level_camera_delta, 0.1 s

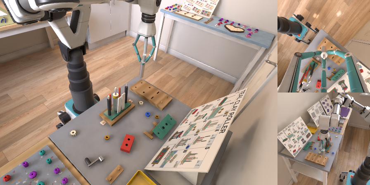R 65 448 705, 1 100 0, 86 0 -52, 20, tips 0 -15 200, 15 9 199, -15 9 200. Base. Camera 637, 7 69 72, 100 -10 0

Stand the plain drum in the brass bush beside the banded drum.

R477457457500498500485t500509497i489494496m511493496 B500500500
